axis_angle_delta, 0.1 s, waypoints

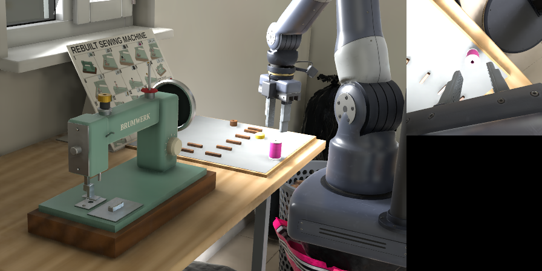R 329 -202 102, 0 1 -100, -87 50 0, 45. Base. Camera -222 1313 558, 43 -85 -29, -89 -46 4

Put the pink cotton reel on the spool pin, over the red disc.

position: -0.1 -0.4 -1.1; rotation: -0.94 -0.07 0.34 0.4
base: 0.0 0.0 0.0
